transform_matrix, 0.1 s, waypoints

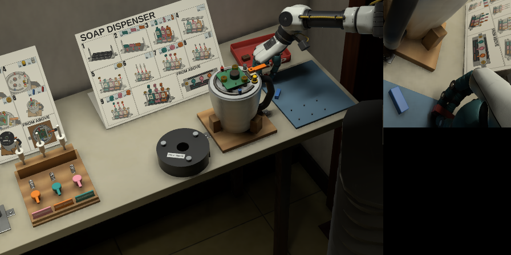R 374 -554 831, -1 0 -100, 92 40 -1, 7, tips 15 35 124, 24 58 125, 6 57 125, -10 40 59, -21 39 54. Base. Camera 202 1001 2150, 19 -69 -70, -98 -20 -7
matrix: -0.396 0.918 -0.006 0.374 0.918 0.396 -0.004 -0.554 -0.001 -0.007 -1.000 0.831; gripper: 0.007; thumb: 0.015 0.035 0.124; index: 0.024 0.058 0.125; middle: 0.006 0.057 0.125; ring: -0.010 0.040 0.059; little: -0.021 0.039 0.054
base: 0.000 0.000 0.000

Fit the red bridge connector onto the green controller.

matrix: -0.403 0.915 -0.013 0.374 0.915 0.403 -0.004 -0.554 0.002 -0.014 -1.000 0.838; gripper: 0.000; thumb: 0.017 0.051 0.118; index: 0.023 0.050 0.122; middle: 0.005 0.049 0.121; ring: -0.010 0.040 0.058; little: -0.021 0.040 0.052
base: 0.000 0.000 -0.001
